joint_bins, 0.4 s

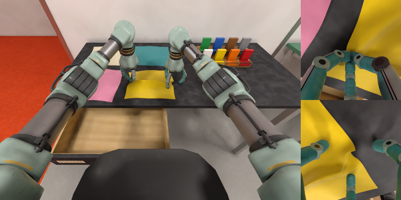R joints 76 5 -51 41 97 -127 -137, 661 -118 819, 0 0 -100, -87 -50 0, 79, tips 0 -48 146, 41 24 147, -41 24 147. L joints 77 4 -51 45 102 -134 -130, 653 102 844, 0 0 -100, 86 -50 0, 0, tips 0 5 146, 6 -3 146, -10 -7 147. Torso joints 266. Base. Head 0 49. Camera 106 0 1298, 66 0 -75, 0 -100 0

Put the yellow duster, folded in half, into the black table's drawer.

127 127 128 126 125 132 125 143 128 128 128 128 128 128 128 128 128 128 128 128 127 128 128 127 57 128 128 128 128 128 128 128 128 128 128 128 128 128 128 128
